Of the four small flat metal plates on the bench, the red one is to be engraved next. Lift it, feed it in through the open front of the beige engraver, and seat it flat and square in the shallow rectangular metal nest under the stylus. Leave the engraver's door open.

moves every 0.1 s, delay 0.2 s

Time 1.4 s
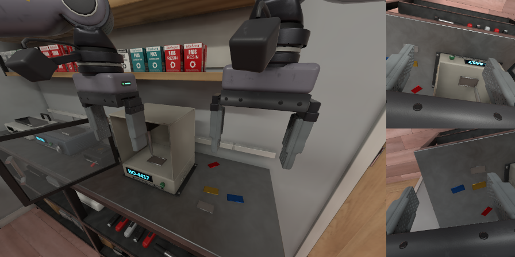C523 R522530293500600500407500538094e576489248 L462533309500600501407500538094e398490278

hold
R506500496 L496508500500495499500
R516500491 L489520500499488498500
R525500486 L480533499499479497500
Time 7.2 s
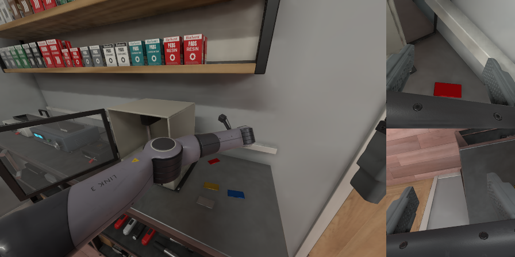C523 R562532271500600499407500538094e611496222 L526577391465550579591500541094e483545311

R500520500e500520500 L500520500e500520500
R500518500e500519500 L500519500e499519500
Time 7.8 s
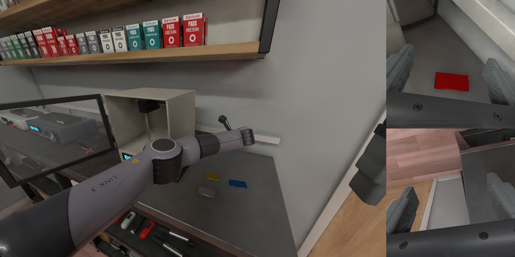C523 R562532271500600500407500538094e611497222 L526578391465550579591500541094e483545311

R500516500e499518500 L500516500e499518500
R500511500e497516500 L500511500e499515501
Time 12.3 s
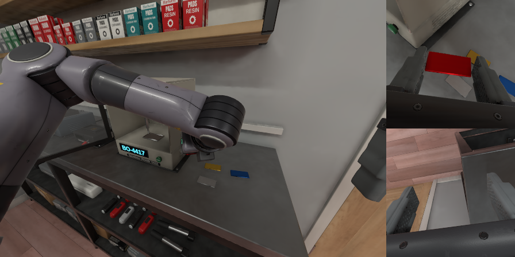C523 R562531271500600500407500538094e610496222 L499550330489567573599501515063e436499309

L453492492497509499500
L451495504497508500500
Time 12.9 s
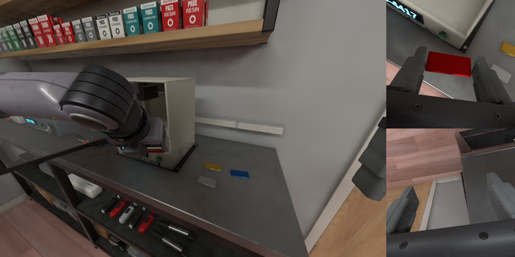C523 R562530271500600500407500538094e610496222 L471546328502572569600500498063e401510302

L462504528503510498500
L473507533507512498500
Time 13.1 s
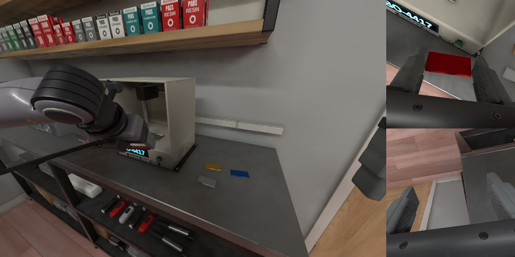C523 R562530271500600500407500538094e610496222 L460546332506573568600500492063e389520296

L486509537510512497500
L496510538512512497500
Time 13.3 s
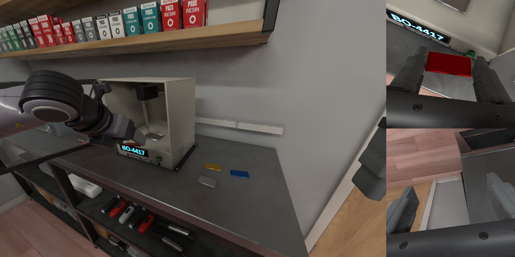C523 R562530271500600500407500538094e610496222 L453548339512571570599498484063e380531289

L502510538514511497500
L505509533513509497500
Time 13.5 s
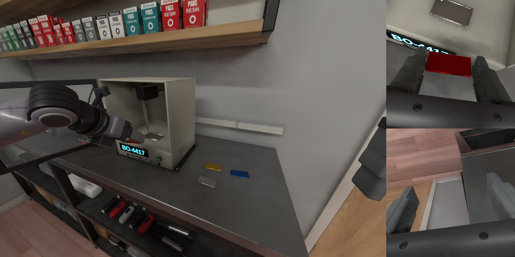C523 R562530271500600500407500538094e610496222 L450550348521565573597498475063e376539284

L505507524510507497500
L503504515506505498500
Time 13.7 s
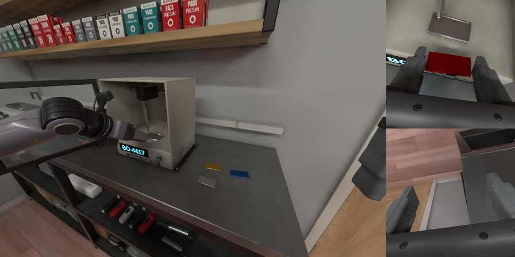C523 R562530271500600500407500538094e610496222 L451552356528557577594499467063e374542281

hold
hold
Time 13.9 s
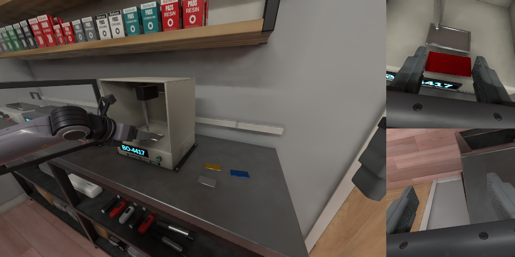C523 R562530271500600500407500538094e610496222 L452554360533551579593499462063e374544280

hold
hold
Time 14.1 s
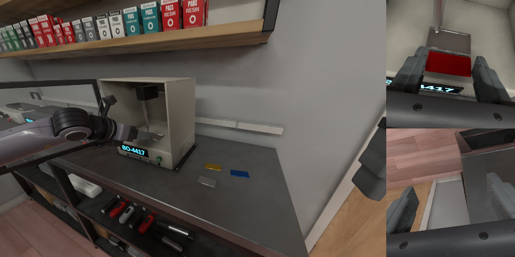C523 R562530271500600500407500538094e610496222 L452554361534551579592500461063e374544280

hold
L501500500
L501499500
L501499500
hold
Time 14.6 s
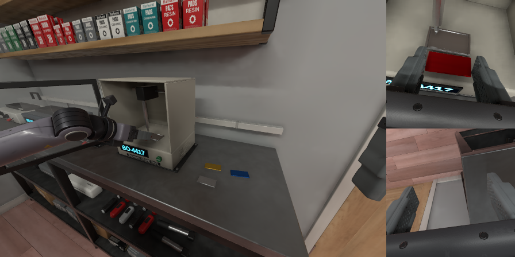C523 R562530271500600500407500538094e610496222 L452554361534551579592500461063e374544280

hold
L501505506501501500500
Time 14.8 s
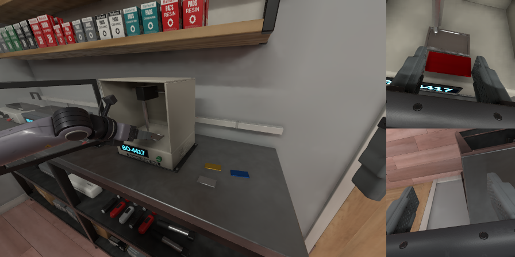C523 R562530271500600500407500538094e610496222 L452553361534551579592500461063e374544280

L502510512
L502511515
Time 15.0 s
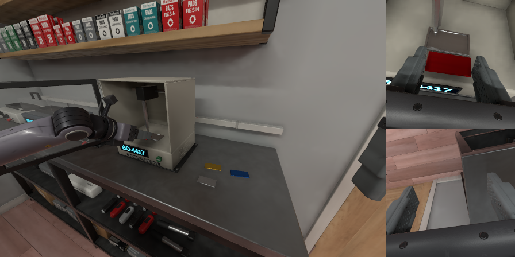C523 R562530271500600500407500538094e610496222 L452553361534550579592500461063e374544280

L502510513
L502508511
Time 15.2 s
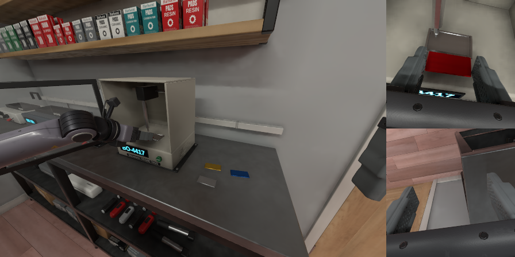C523 R562530271500600500407500538094e610496222 L453557365535550579592500460063e375543282

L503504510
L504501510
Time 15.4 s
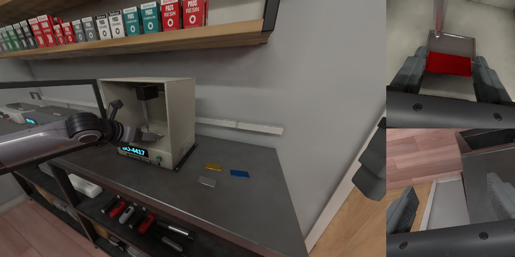C523 R562530271500600500407500538094e610496222 L453558367535550579592500460063e375542282

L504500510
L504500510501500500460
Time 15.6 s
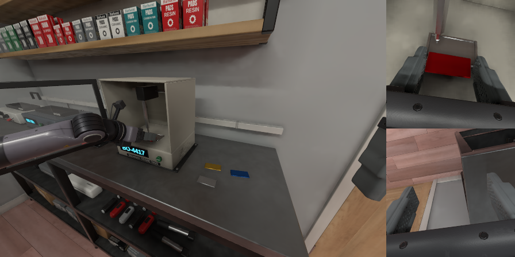C523 R562530271500600500407500538094e610496222 L454559369535550579592500460054e376542284

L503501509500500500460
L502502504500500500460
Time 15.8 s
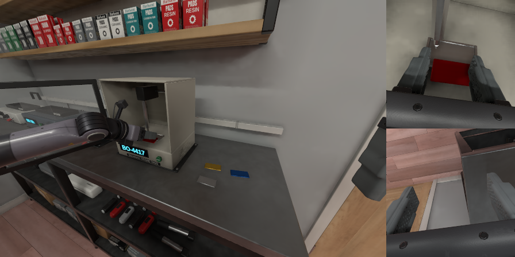C523 R562530271500600500407500538094e610496222 L455559372535550579592500460053e377541286

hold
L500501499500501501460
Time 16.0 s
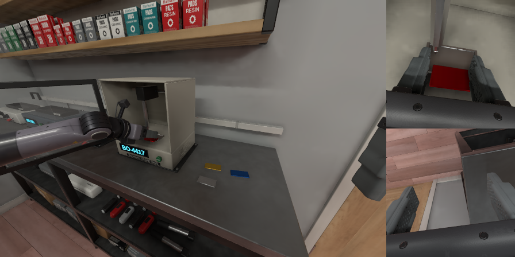C523 R562530271500600500407500538094e610496222 L456559373535550580592500460053e378540287

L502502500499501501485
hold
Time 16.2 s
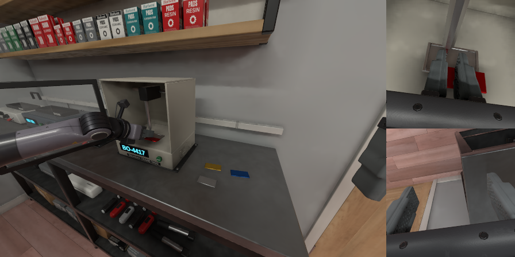C523 R562530271500600500407500538094e610496222 L456559373535549580592500460013e378540287

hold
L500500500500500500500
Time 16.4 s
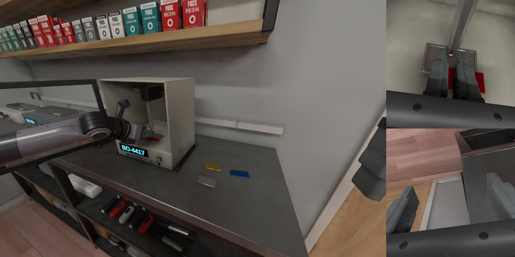C523 R562530271500600500407500538094e610496222 L456559373535549579591500459013e378540287

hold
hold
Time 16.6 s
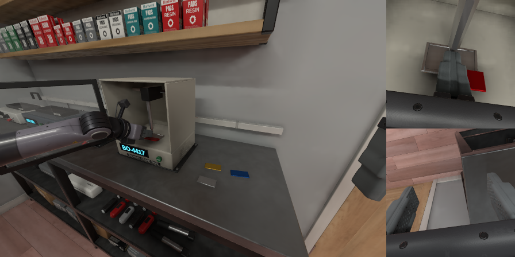C523 R562530271500600500407500538094e610496222 L456559373535549579591500459000e378540287

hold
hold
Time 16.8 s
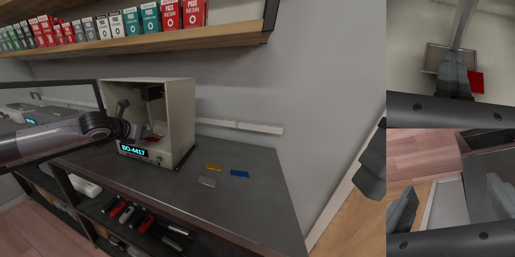C523 R562530271500600500407500538094e610496222 L456558373535549579591500459000e378540287

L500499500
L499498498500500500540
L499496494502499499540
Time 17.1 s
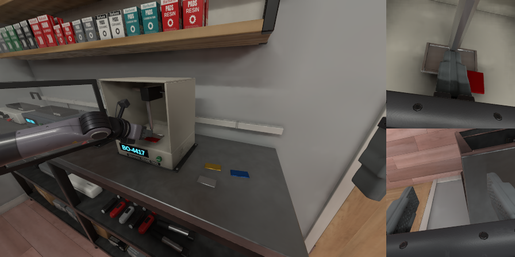C523 R562530271500600500407500538094e610496222 L456558373535550579591500459000e378540287

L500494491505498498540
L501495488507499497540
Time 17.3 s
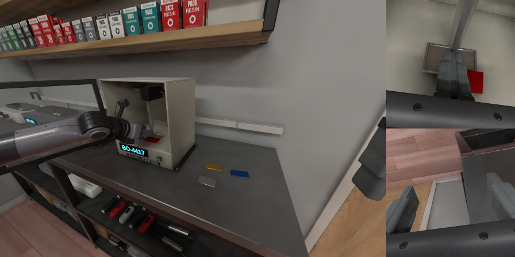C523 R562530271500600500407500538094e610496222 L456557372535548580592500460000e377540286

L502496486508500497540
L502498486507500497540
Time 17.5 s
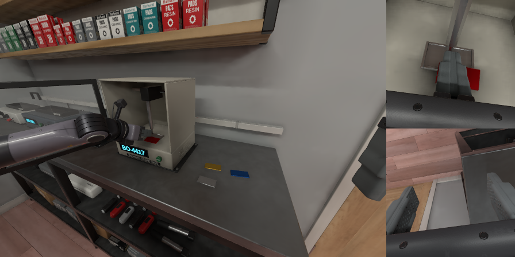C523 R562530271500600500407500538094e610496222 L456556370535545582592500461000e377541285

L503499488506500498540
L503500493504500499529
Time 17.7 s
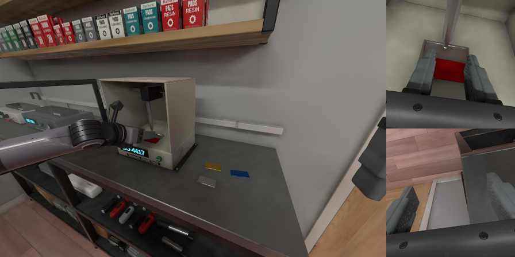C523 R562530271500600500407500538094e610496222 L456556367536539585592500461053e375543283

L501500498
hold
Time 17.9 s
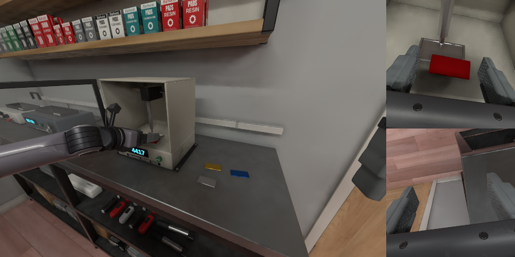C523 R562530271500600500407500538094e610496222 L457555364537534587592500461084e374544281

hold
L502504504503501498500
L504509506507501497500
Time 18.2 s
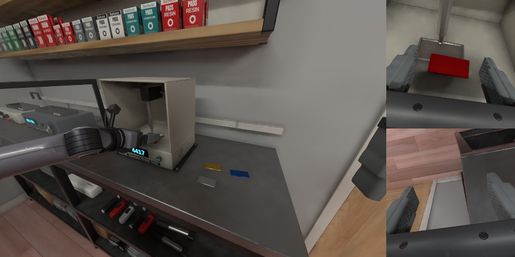C523 R562530271500600500407500538094e610496222 L457556364537534587592500461084e374544280

L503510505507501498500
L502507503505501499500
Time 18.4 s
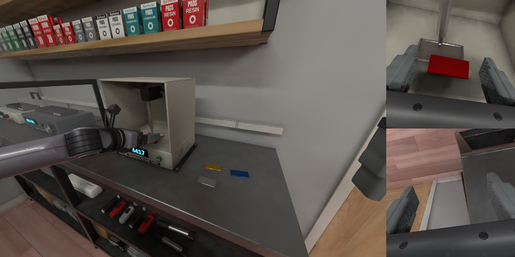C523 R562530271500600500407500538094e610496222 L457556365538532587592500460084e374544281

L501505501
L500504500
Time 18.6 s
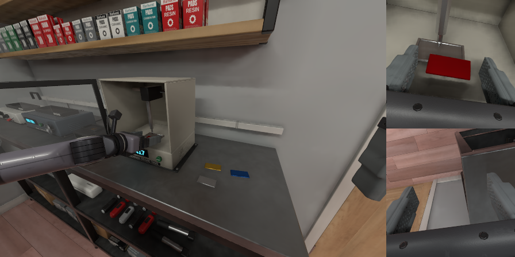C523 R562530271500600499407500538094e610496222 L458558366539526588591501459084e374544281

hold
L500500500
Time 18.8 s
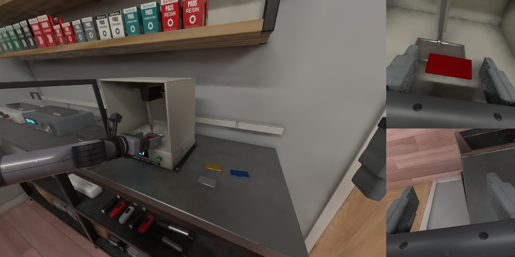C523 R562530271500600500407500538094e610496222 L458560366539524589591501459084e374545281

L500500500500500500471
hold
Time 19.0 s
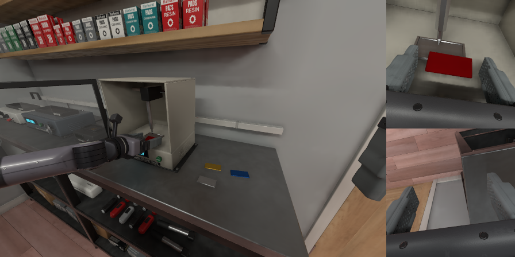C523 R562530271500600500407500538094e610496222 L458560366539524589591501459084e374545281

L500500500
hold
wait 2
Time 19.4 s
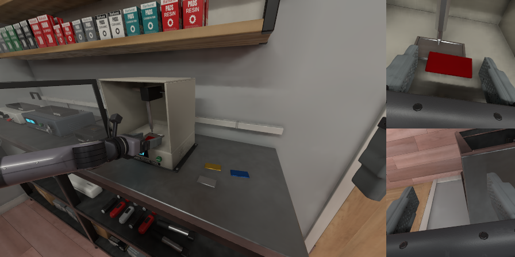C523 R562530271500600500407500538094e610496222 L458560366539524589591501459083e374545281

hold
hold
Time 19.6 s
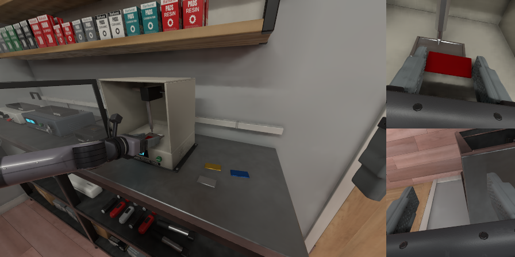C523 R562530271500600500407500538094e610496222 L458560366539524589591501459063e374545281

L500500500500500500510
L500500500500500500507
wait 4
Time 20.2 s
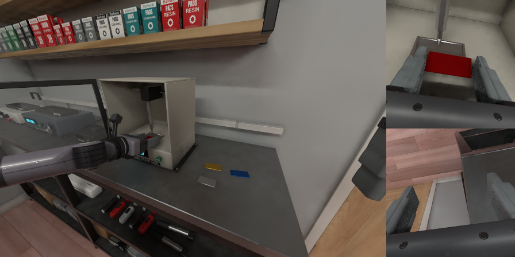C523 R562530271500600500407500538094e610496222 L458560366539524589591501459067e374545281

L500499500
hold
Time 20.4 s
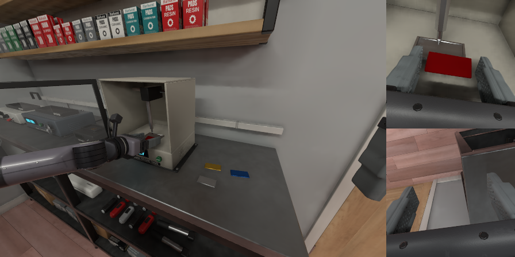C523 R562530271500600500407500538094e610496222 L458560366539524589591501459073e374545281

L500498499500500500484
hold
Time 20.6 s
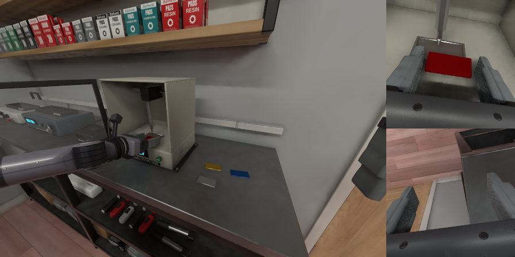C523 R562530271500600500407500538094e610496222 L458560366539524589591501459070e374545281

hold
hold
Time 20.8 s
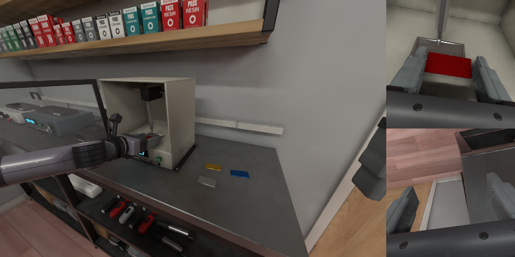C523 R562530271500600500407500538094e610496222 L458559366539525589591501459063e374545281

L499499501498500501500
L498497502494500502500
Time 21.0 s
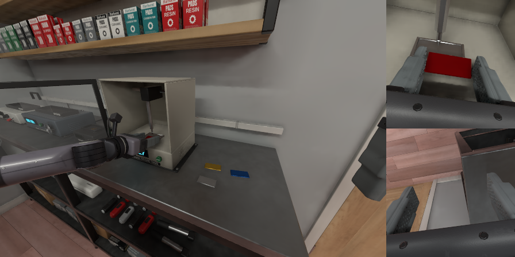C523 R562530271500600500407500538094e610496222 L458559366539525589591501459063e374545281

L496495502490499504500
L494497503488499505500
